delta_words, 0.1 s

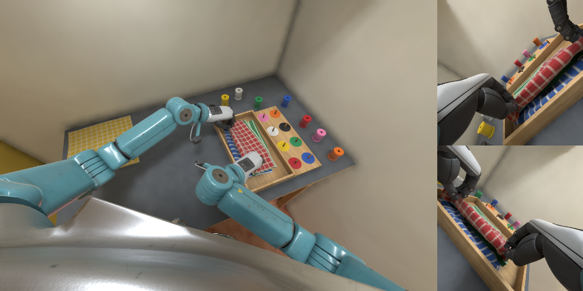R 107 531 245, 23 95 23, 78 -32 54, 0, tips 13 47 121, 22 55 125, 4 56 125. L 35 531 421, 26 94 21, -88 32 -36, 0, tips 18 -46 122, 19 -57 126, 5 -46 121. Base. Camera 1366, 0 85 53, 100 0 0

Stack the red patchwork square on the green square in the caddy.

R left 1 down 1 tipaway 1 open 6t502488503i499503500m500503500 L left 1 down 2 tipaway 0 open 5t497510502i501499500m499487505 B500500500
